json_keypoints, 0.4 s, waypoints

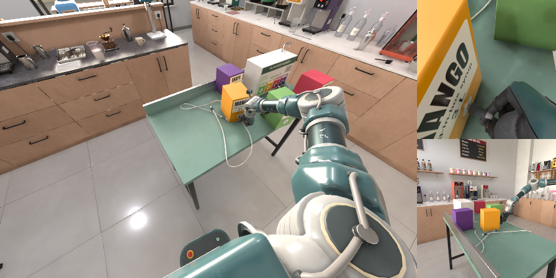R 625 -471 45, 48 41 -78, -9 -86 -51, 0, tips 9 53 119, 17 53 123, 6 45 63, -10 43 56, -22 42 51. Base. Camera 120 -38 686, 56 -24 -80, -40 -92 0
{"arm": {"points": [567.8, -519.8, 138.1, 626.1, -462.0, 50.1, 624.4, -479.1, 40.0], "thumb": [8.8, 52.9, 118.6], "index": [16.9, 53.2, 123.4], "middle": [6.1, 45.0, 62.7], "ring": [-10.0, 42.8, 55.9], "little": [-21.8, 41.7, 51.3]}, "base": [0.0, 0.0, 0.000]}

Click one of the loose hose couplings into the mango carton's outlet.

{"arm": {"points": [579.4, -508.3, 142.3, 639.7, -451.4, 54.9, 637.9, -468.5, 44.8], "thumb": [19.1, 74.8, 105.3], "index": [23.0, 23.3, 104.9], "middle": [6.1, 44.8, 63.0], "ring": [-10.4, 42.3, 56.1], "little": [-21.1, 40.8, 51.9]}, "base": [0.0, 0.0, 0.001]}
